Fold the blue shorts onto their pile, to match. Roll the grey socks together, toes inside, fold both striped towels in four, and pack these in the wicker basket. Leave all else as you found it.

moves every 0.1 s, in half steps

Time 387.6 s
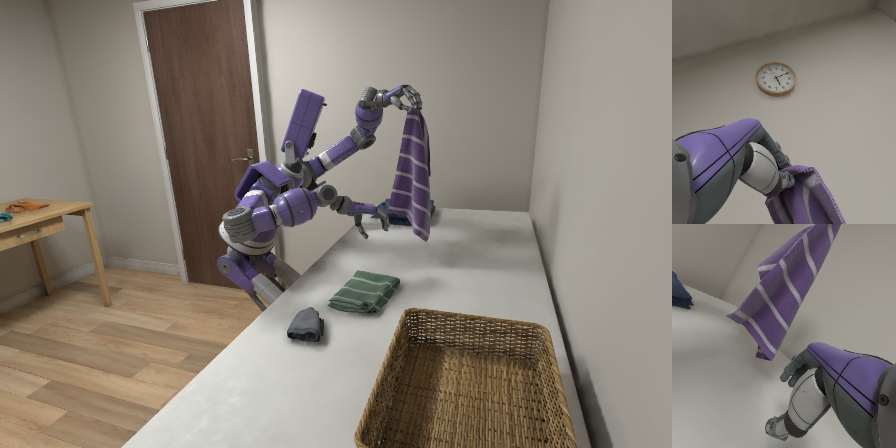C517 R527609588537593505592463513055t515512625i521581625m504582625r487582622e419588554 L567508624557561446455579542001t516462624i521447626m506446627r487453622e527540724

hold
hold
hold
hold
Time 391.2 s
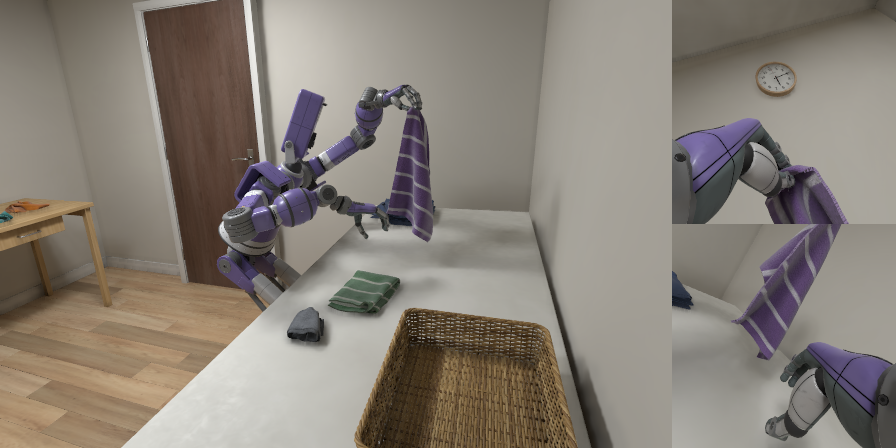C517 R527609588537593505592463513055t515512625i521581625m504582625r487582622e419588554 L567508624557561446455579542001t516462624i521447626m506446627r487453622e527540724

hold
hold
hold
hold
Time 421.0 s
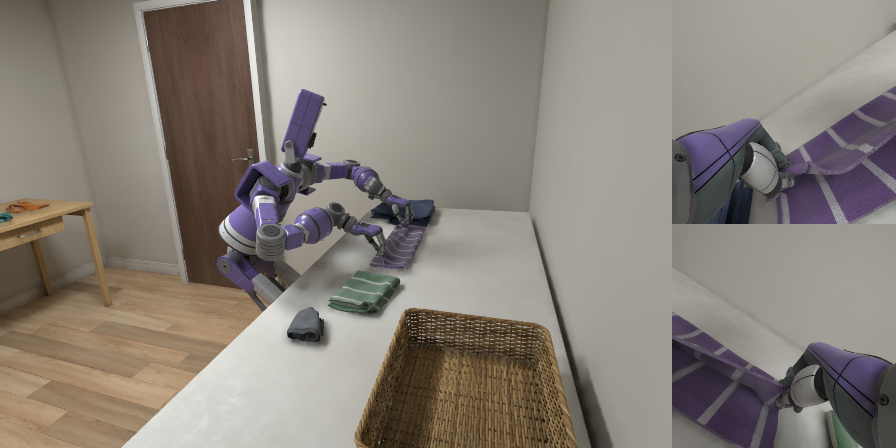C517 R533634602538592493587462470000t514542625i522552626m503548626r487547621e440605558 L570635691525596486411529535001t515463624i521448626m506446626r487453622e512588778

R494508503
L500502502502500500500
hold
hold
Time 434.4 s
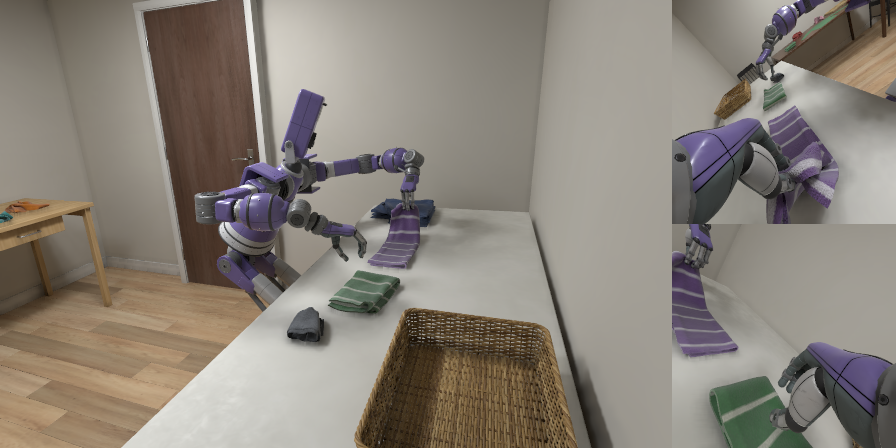C517 R506616552531595503595469509032t515523624i521570625m504570625r487570622e396574559 L568612675500600498534502594003t514466625i522450625m504447627r487453622e531576752

L478460443504500499500
L477466439504500499500
L474474436506500497500
L476478433506500497500
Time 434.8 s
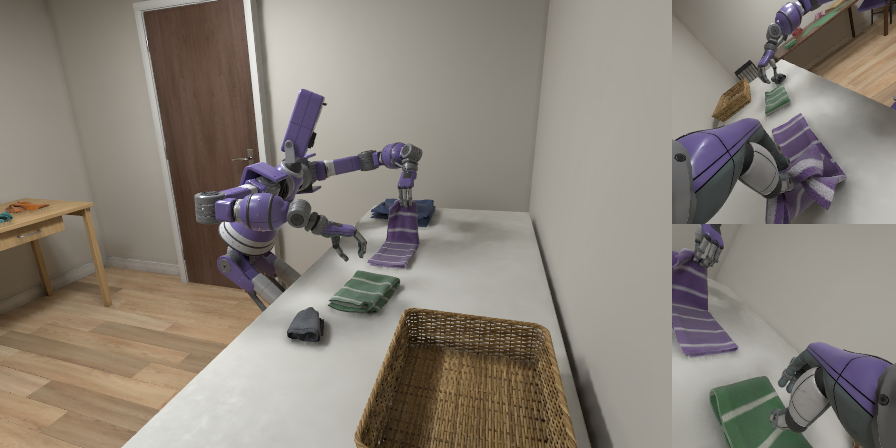C517 R506616552531595503595469509032t515523624i521570625m504570625r487570622e396574559 L563605662501600502534498594003t514466625i522450625m504447627r487453622e534571744

L476482437
L480488445504500499500
L482494457e506484464
L486496466
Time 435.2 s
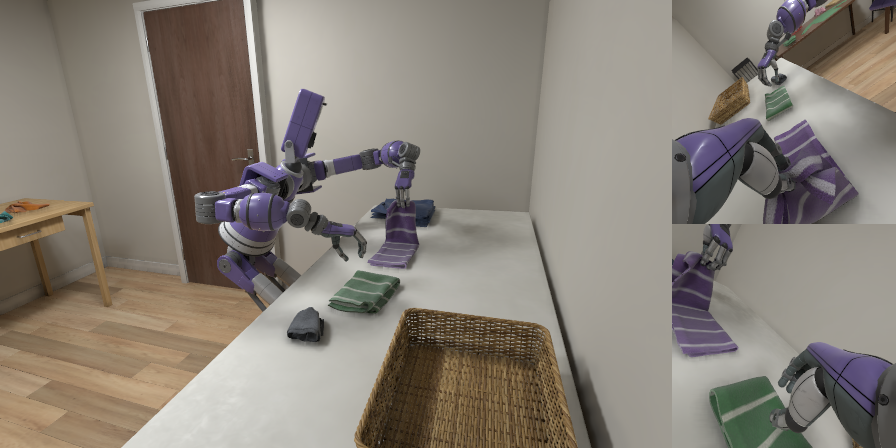C517 R506616552531595503595469509032t515523624i521570625m504570625r487570622e396574559 L559603652501600505534495594003t514466625i522450625m504447627r487453622e535568735

L493498481
L499500492500500500500
hold
hold
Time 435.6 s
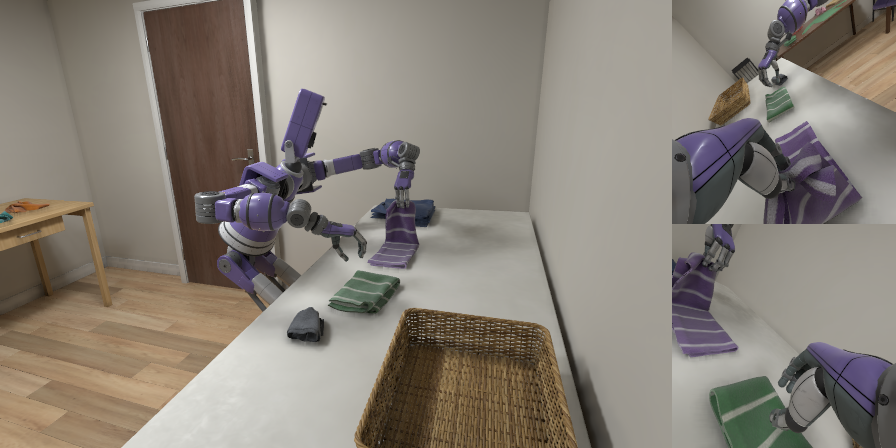C517 R506616552531595503595469509032t515523624i521570625m504570625r487570622e396574559 L559603650502600505534495594002t514466625i522450625m504447627r487453622e536568733

hold
hold
hold
hold
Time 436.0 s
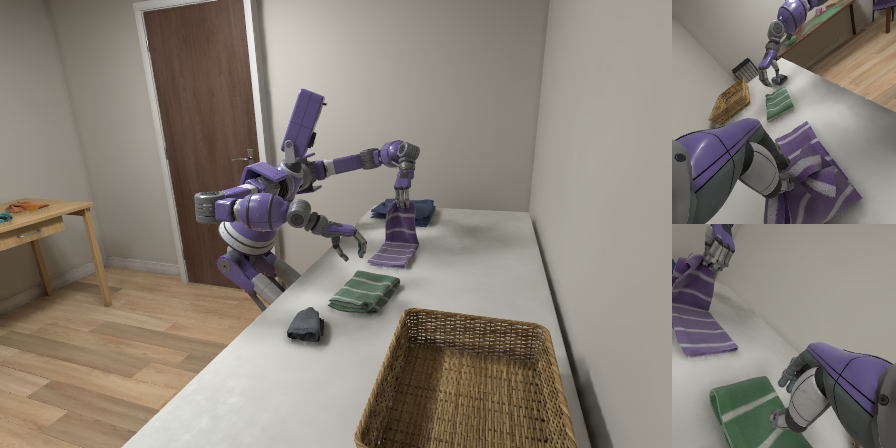C517 R506616552531595503595469509032t515523624i521570625m504570625r487570622e396574559 L559603650502600505534495594002t514466625i522450626m504447627r487453622e536568733

hold
hold
hold
hold
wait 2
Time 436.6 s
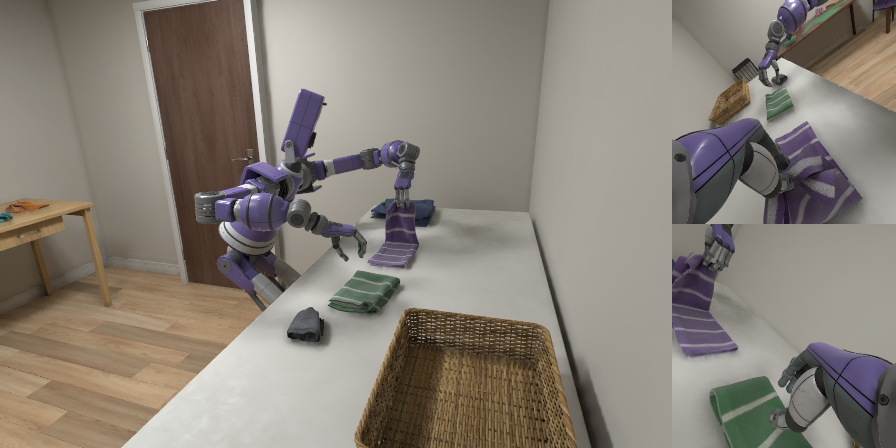C517 R506616552531595503595469509032t515523624i521570625m504570625r487570622e396574559 L559603650502600505534495594002t514466625i522450625m504447627r487453622e536568733

hold
hold
hold
hold
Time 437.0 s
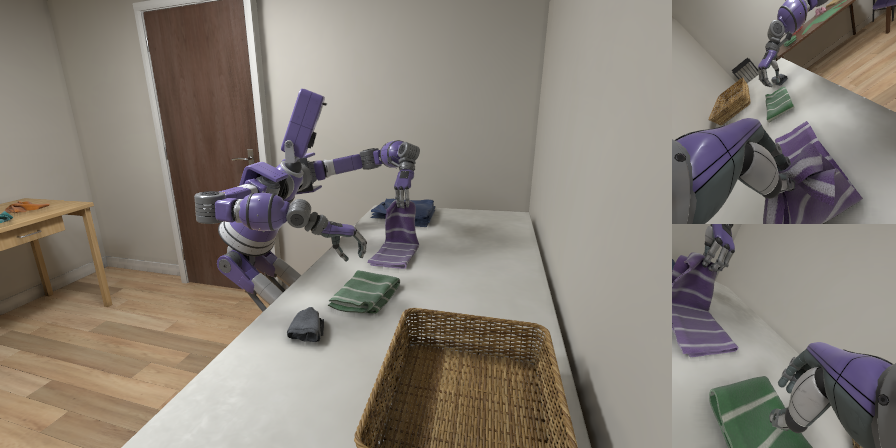C517 R506616552531595503595469509032t515523624i521570625m504570625r487570622e396574559 L559603650502600505534495594002t514466625i522450625m504447627r487453622e536568733

hold
hold
hold
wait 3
L496502487502500500500
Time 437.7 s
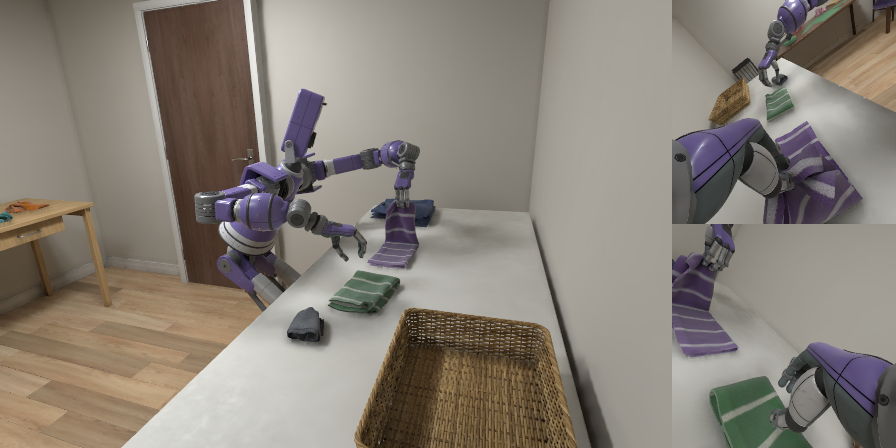C517 R506616552531595503595469509032t515523624i521570625m504570625r487570622e396574559 L559603650502600505534495594002t514466625i522450625m504447627r487453622e536568733

L489502472504500497500
L484504454506500497500
L479508443506500497500
L476512437506500499500
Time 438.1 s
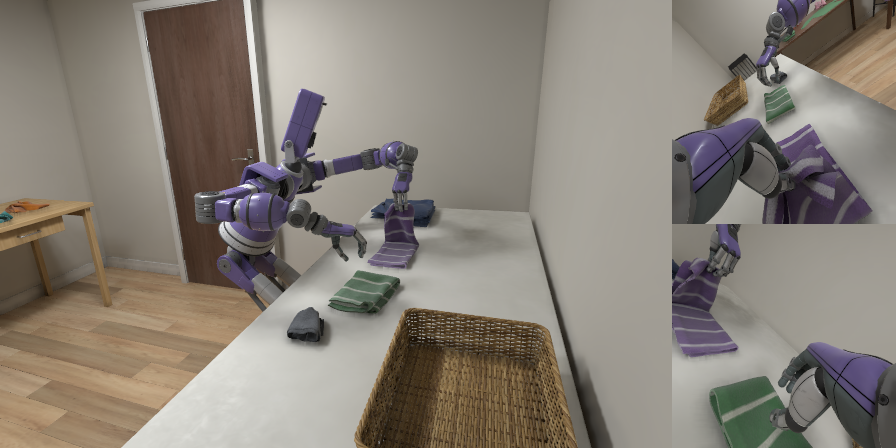C517 R506616552531595503595469509032t515523624i521570625m504570625r487570622e396574559 L555604640503600508533491594002t514466625i522451625m504447627r487453622e536567725

L476516437508500497500e500492441
L476520437508500497500e497490438
L479524441508500497500e495492438
L479530443508502497500
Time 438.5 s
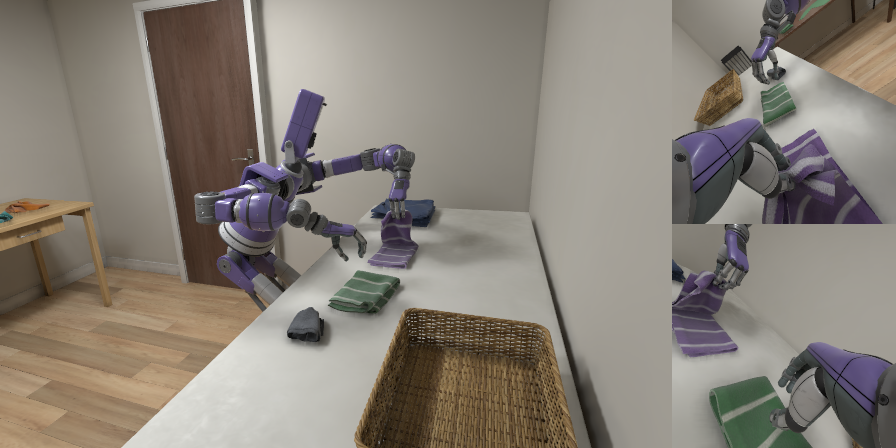C517 R506616552531595503595469509032t515523624i521570625m504570625r487570622e396574559 L551609628505599514533485593002t514466625i522451625m504447627r487453622e535566713

L480538447508500497500
L481542449508500497500
L483544450508500497500
L483546452508500497500
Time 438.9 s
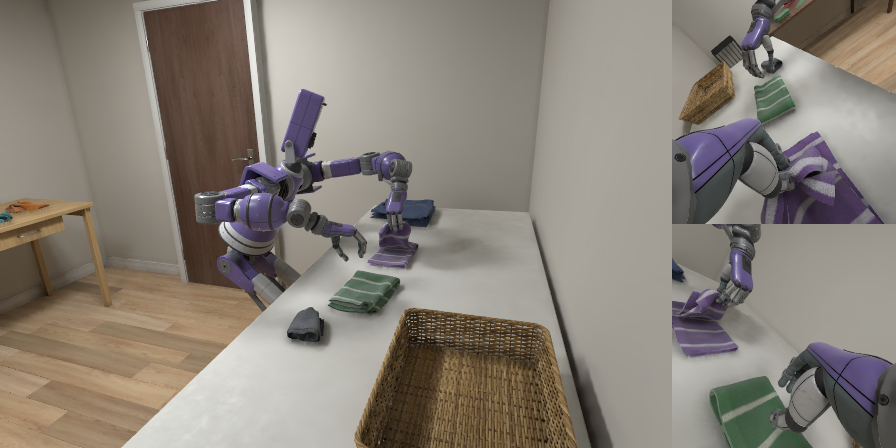C517 R506616552531595503595469509032t515523624i521570625m504570625r487570622e396574559 L547617617507598520533479592002t514466625i522451625m504447626r487453622e533568700

L484548458506500497500
L485552460506500497500
L485554464506500497500
L488552470508500497500
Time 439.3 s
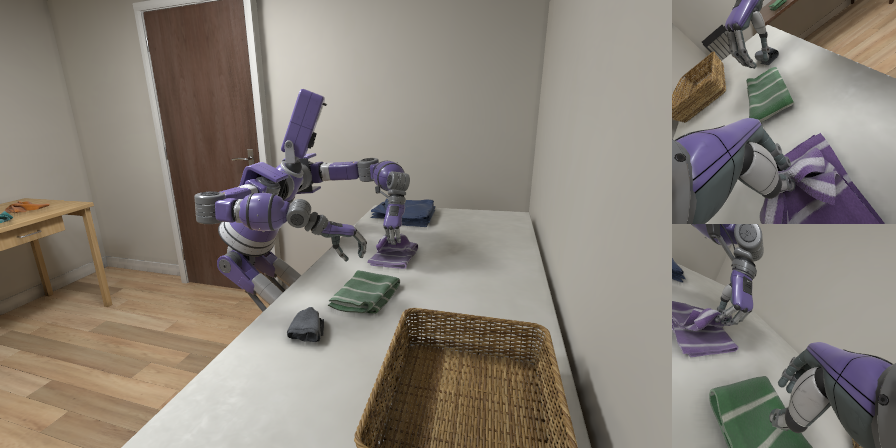C517 R506616552531595503595469509032t515523624i521570625m504570625r487570622e396574559 L544628610509597524532474591002t514466625i522451625m504447626r487453622e530573690

L491548475
L495538483504502497500
L496526491504502499500
L497512496502500500500
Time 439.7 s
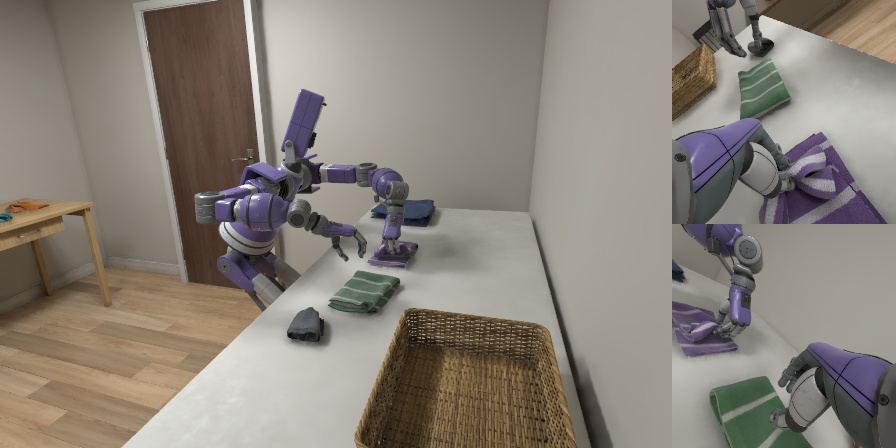C517 R506616552531595503595469509032t515523624i521570625m504570625r487570622e396574559 L543635607510596528533471590002t514466625i522451625m504447626r487453622e528577684

L500504498
hold
hold
L497500496t507457478i496524487
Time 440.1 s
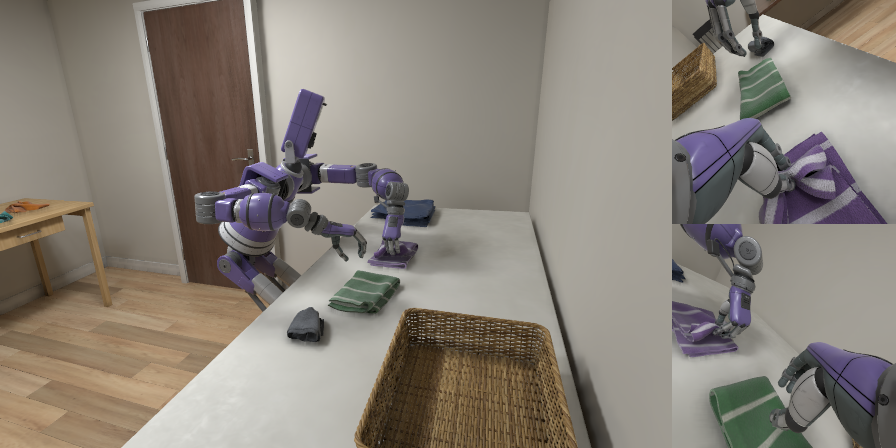C517 R506616552531595503595469509032t515523624i521570625m504570625r487570622e396574559 L543635607510596527532471590002t514466625i522451625m504447626r487453622e527578684

L497500494498500500500t505469486i498514493m500507495r500494501
L497502492496500501500t502493497i499494500m500491499r499484501
L499502492t502512500i500479500m500481500r499476500
L497500492496500503500t503515500i503479501m501485499r500481499
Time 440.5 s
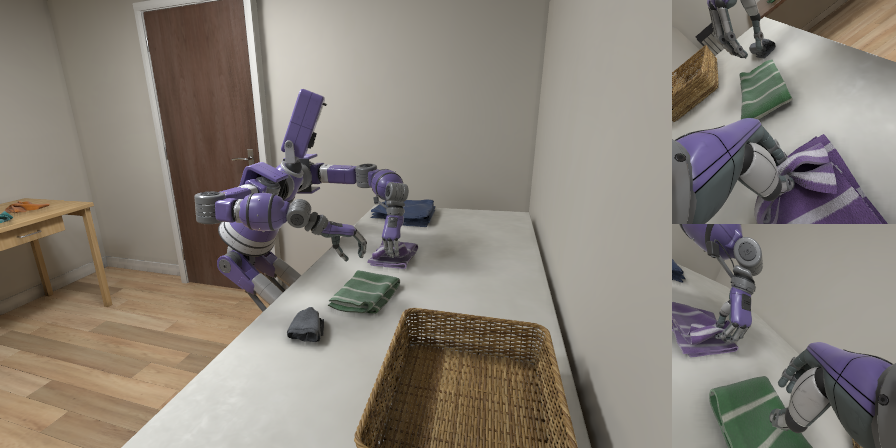C517 R506616552531595503595469509032t515523624i521570625m504570625r487570622e396574559 L542636605509596525533473591016t514468624i520439626m504435626r486435622e527578684

L497500492t502518500i502479498m501486499r501489499
L499502494496500501500t500508499i501492499m500495499r501495499
L499502492t500502500i500499499
L499500492496500501500t500498500
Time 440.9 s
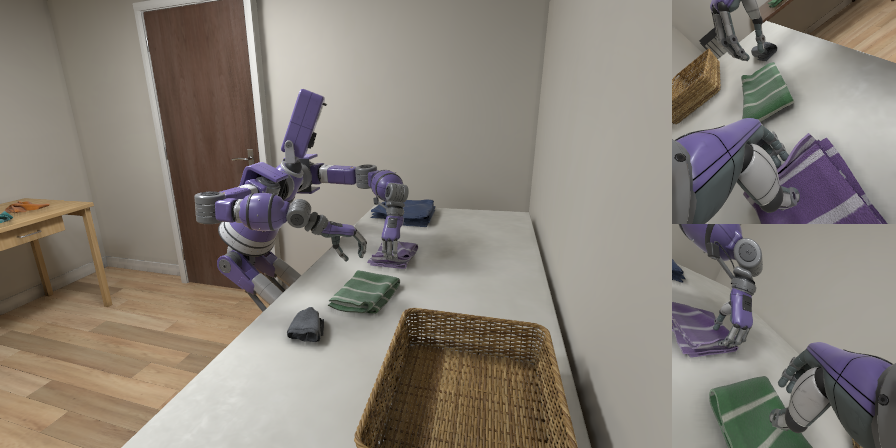C517 R506616552531595503595469509032t515523624i521570625m504570625r487570622e396574559 L542636603509597523533475591039t515480624i521426625m504427625r487427621e527579683

L497500492
L497500492496500501500
L497502492
L499502492496500503500
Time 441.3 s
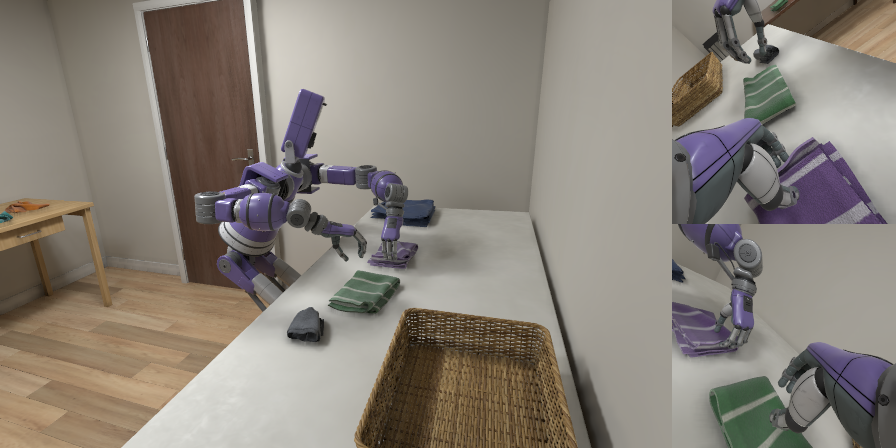C517 R506616552531595503595469509032t515523624i521570625m504570625r487570622e396574559 L541636602508597521533478592037t515479624i521427625m504427625r487427621e527580683

L499502492
hold
L498500498
hold
hold
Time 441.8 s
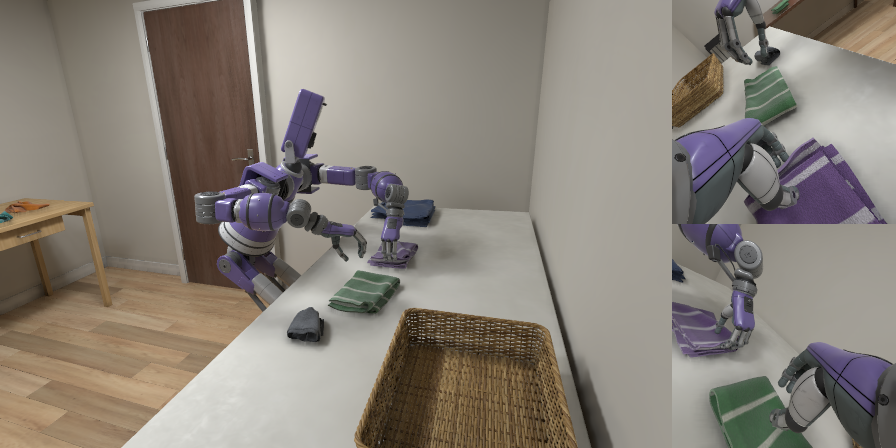C517 R506616552531595503595469509032t515523624i521570625m504570625r487570622e396574559 L541636601507598520533479592037t515479624i521427625m504427625r487427621e526580682

hold
L495498485494500501500t500503500i500497500m500498500r500497500
L488492470489500504500t500509500i500492500m500492500r500491500
L488468468483500505500t500510500i500490500m500490500r500490500
L495440483483500505500
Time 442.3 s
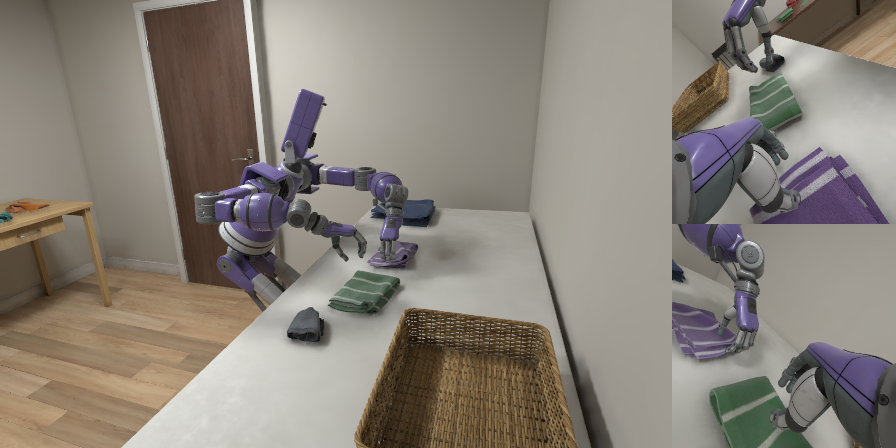C517 R506616552531595503595469509032t515523624i521570625m504570625r487570622e396574559 L539634596505599513534486593050t515485624i521421625m504421625r487420621e526581681

L507430517485500505500
L517440548489500506500
L525456571491500504500
L529470580491500504500e535494591
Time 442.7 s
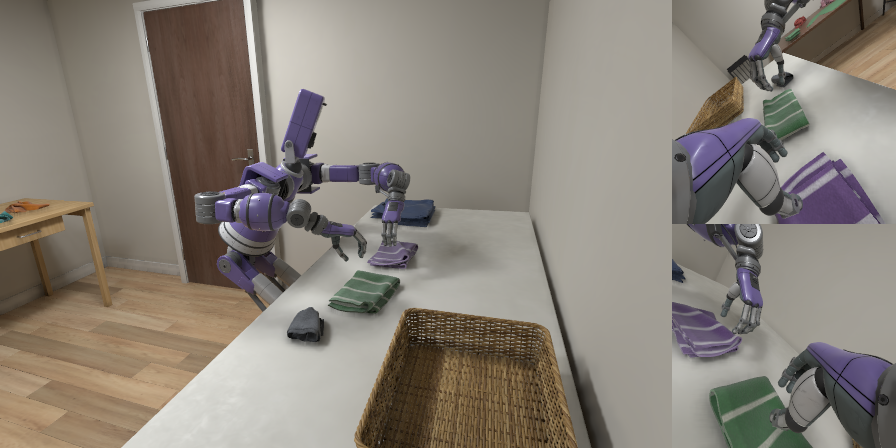C517 R506616552531595503595469509032t515523624i521570625m504570625r487570622e396574559 L542621603502600504534496594057t515489624i521417625m504417625r487417621e532577694

L532484586491500504500e529502594
L532492590491500504500e523508595
L532500588493500505500e514516591
L532500588493500505500e508520588
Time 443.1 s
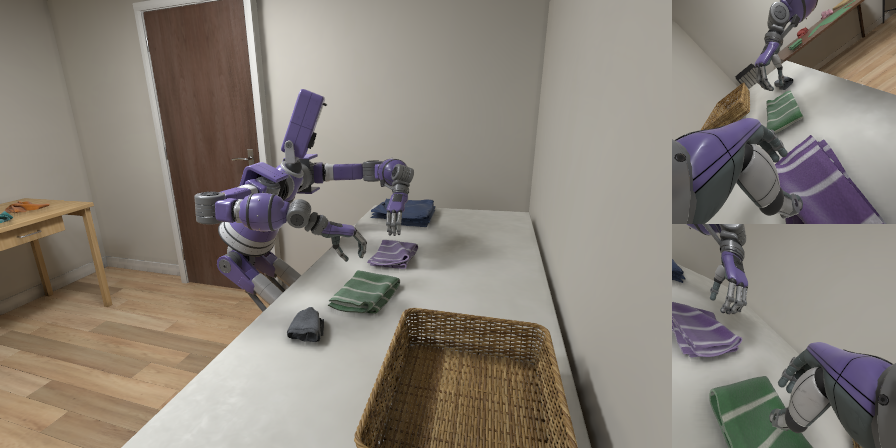C517 R506616552531595503595469509032t515523624i521570625m504570625r487570622e396574559 L548619621499600497534503594057t515489624i521417625m504417625r487417621e537579714

L532502586492500503500e503518583
L532504586492500503500e498514582
L529506580492500503500
L525506569494500503500
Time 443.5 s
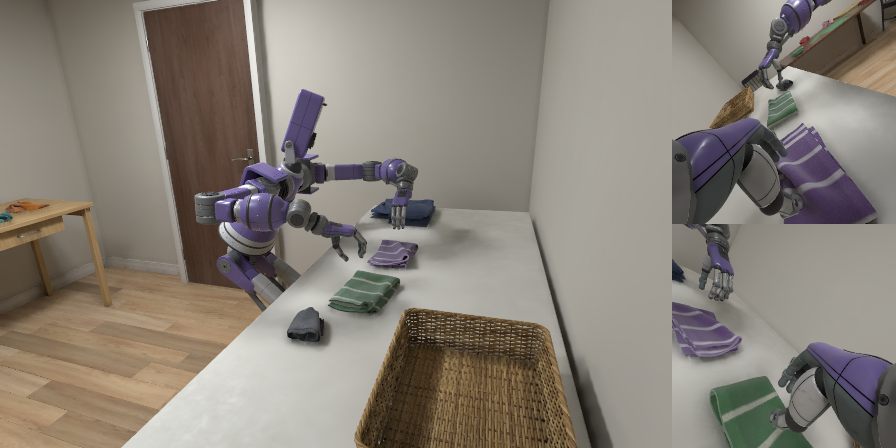C517 R506616552531595503595469509032t515523624i521570625m504570625r487570622e396574559 L554619638497600491533510594057t515489624i521417625m504417625r487417621e537582731

L519504551496500503500
L513504538498500502500
L506502519
hold
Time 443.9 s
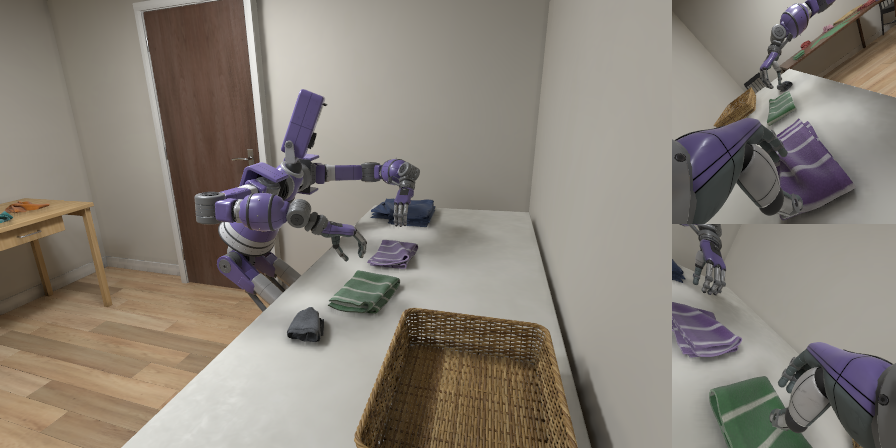C517 R506616552531595503595469509032t515523624i521570625m504570625r487570622e396574559 L557620647496599489533512594057t515489624i521417625m504417625r487417621e536584737

hold
hold
hold
R502500502500506502500t500497500i500503500m500503500r500504500 Lt500497500i500503500m500502500r500503500
R505502503500514502500t500491500i500509500m500509500r500509500 L500502498498500500500t500495500m500501500
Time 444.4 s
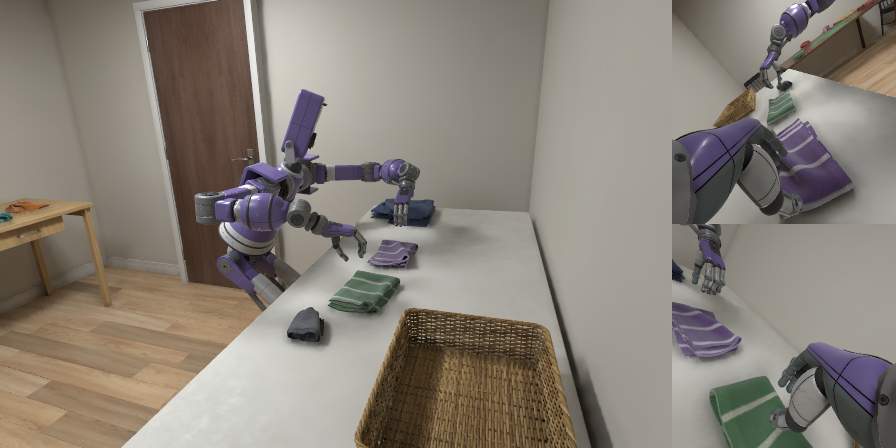C517 R506616552531595502595469507032t515523624i521571625m504571625r487571622e396574559 L557620647496599489533512594056t515489624i521418625m504417625r487417621e536584737

R507502507502522502500r500509500 Lt500485499i500508500m500503500
R510502508502528502500 L500502500t500499500i500501500m500500501
R510502510502530502500 L500502500498500500500t500491499i500506500m500504500
R512504512502530502500 L500504500t500506500i500498500m500502500
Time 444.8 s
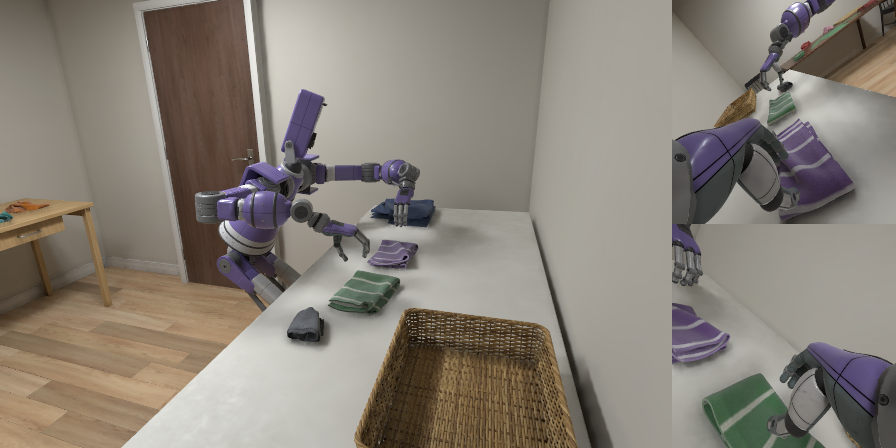C517 R508617554529596498595471490049t515515624i521579625m504579625r487580622e396574559 L557620646496599488533513593045t515481624i521422625m504419626r487420621e535585737

R512504512502532502500 L500506500t500505501
R514504510502534502500
R514502508502532502500 L500504500498500500500
R514502508502532502500 L500504500
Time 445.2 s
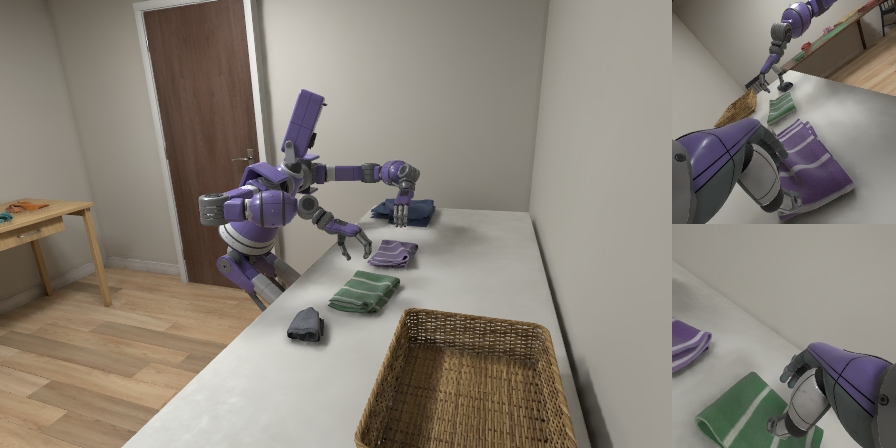C517 R510618555527596494591472468050t515514624i521579625m504579625r487580622e400576558 L557621646496599487533514593050t515486625i521421625m504421625r487420621e535586738

R512504510500532502500 L500506500
R512506510500532502500 L500504498498500500500
R514506510502532502500 L500504498
R514506508502530502500 L500506500
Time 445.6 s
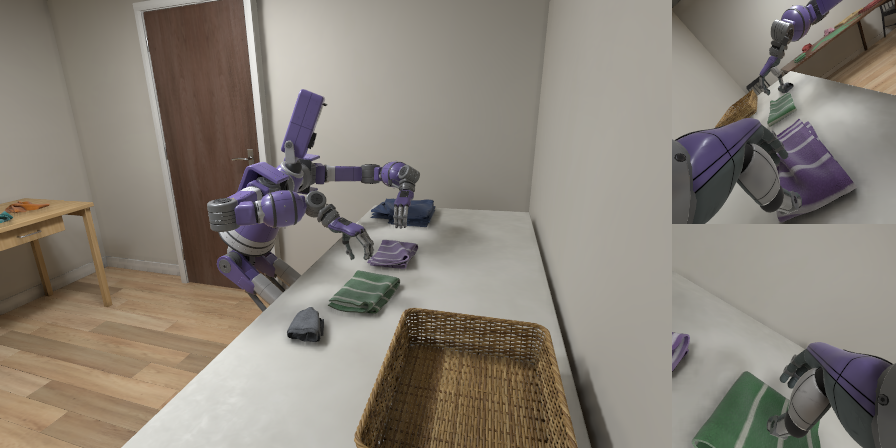C517 R513619557524596489581474448050t515514624i521579625m504579625r487580622e408580555 L557622646495599485533515593050t515486625i521421625m504421625r487420621e535587738

R514506510502530500500 L500506500498502502500
R514506510502532500500 L500506500
R514506510502532500500 L500506498
R514506510502532500500 L500506498498500500500
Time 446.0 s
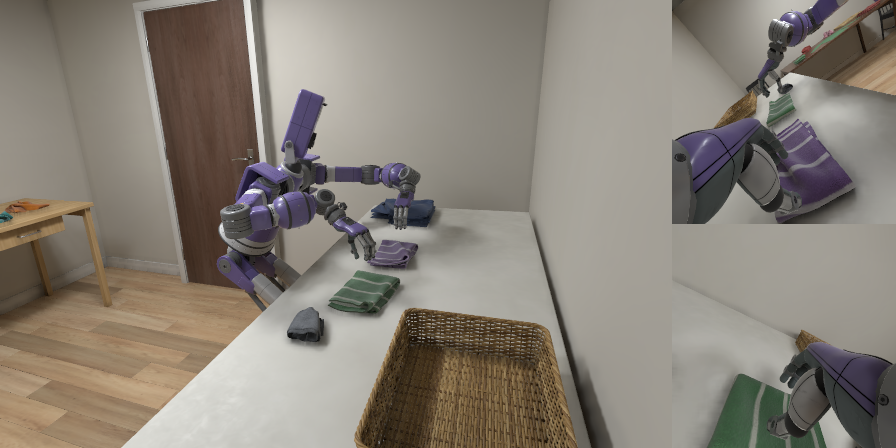C517 R515620559521597485567475430050t515514624i521579625m504579625r487580622e418585554 L557624646494599485534516593050t515486625i521421625m504421625r487420621e535588738

R514508510500530500500 L500506500
R514510510500530500500e559522502 L500506500
R516510507502532502500e562518503 L500506500
R516508507502532500500 L500508498498502500500
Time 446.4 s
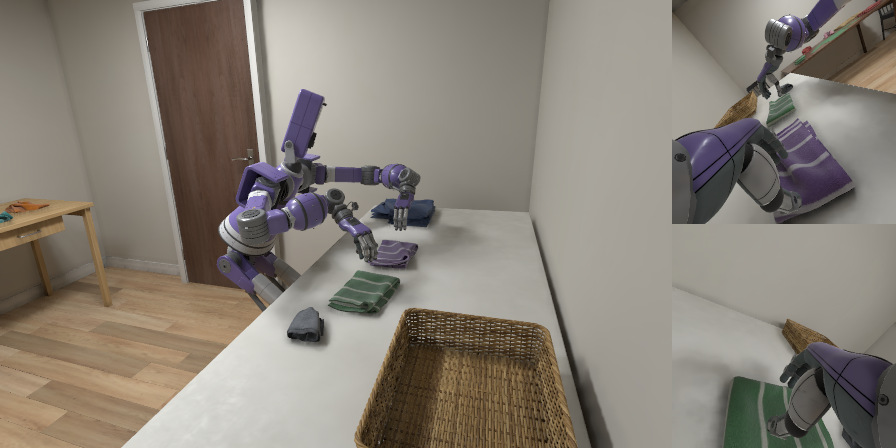C517 R518621560518597482550475417050t515514624i521579625m504579625r487580622e431590554 L557625646494599484534517592050t515486625i521421625m504421625r487420621e535589738

R516510509502532500500 L500510500
R514510508502532500500 L500508500
R514510508502530502500 L500506500498500500500
R514512508502530502500 L500508498
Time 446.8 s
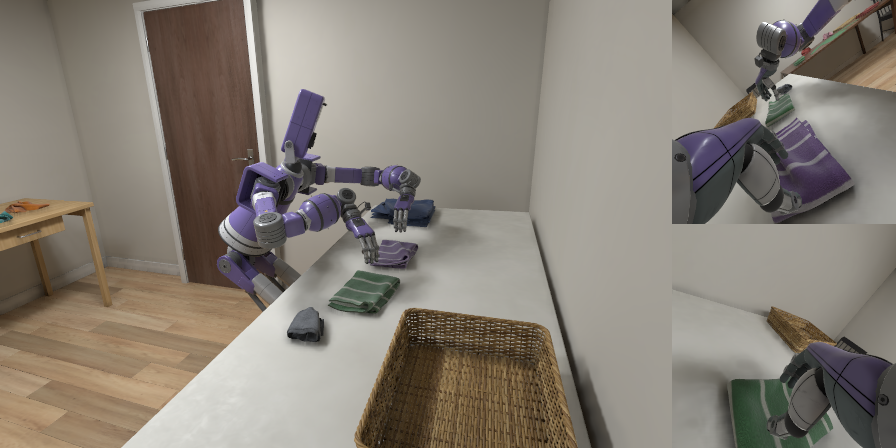C517 R521623562514597480530477407050t515514624i521579625m504579625r487580622e443594556 L557627645494598483535518592050t515486625i521421625m504421625r487420621e535590738

R514512508500532500500e553492513 L500508498
R514512508500532500500e552450507 L500508498498500500500
R513510506500532498500e548428506 L500508500498502500500
R511510504500532498500e546430510 L500508500
